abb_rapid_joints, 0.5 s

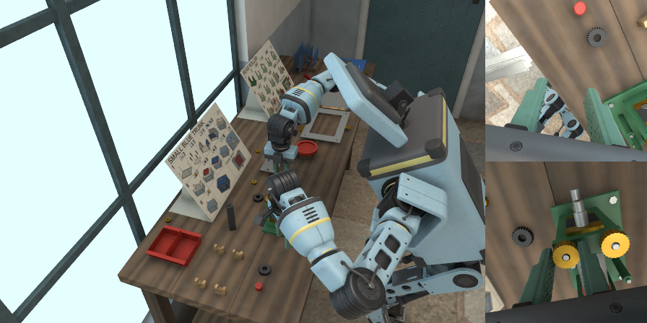R joints 157 -5 -116 77 -49 74 159, 491 74 151, 0 0 -100, -100 2 0, 27. L joints 141 81 -80 120 108 -113 -92, 377 406 200, -1 0 -100, 71 -71 -1, 42. Torso joints 321. Base. Camera 156 1114 1083, 33 -71 -62, -93 -37 -7
T_ROB_R: MoveAbsJ [156.5,-5.0,-116.2,77.4,-48.9,74.0,159.4], vmax, fine, tool0;
T_ROB_R: g_MoveTo 26.7;
T_ROB_L: MoveAbsJ [140.8,81.0,-80.0,120.2,107.6,-112.7,-92.0], vmax, fine, tool0;
T_ROB_L: g_MoveTo 41.8;
Set_torso [320.8];
Set_base [0.0,0.0,0.0];

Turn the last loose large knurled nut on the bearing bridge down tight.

T_ROB_R: MoveAbsJ [156.0,-4.7,-115.4,77.4,-49.9,74.5,155.5], vmax, fine, tool0;
T_ROB_R: g_MoveTo 41.7;
Set_base [0.1,0.0,0.0];
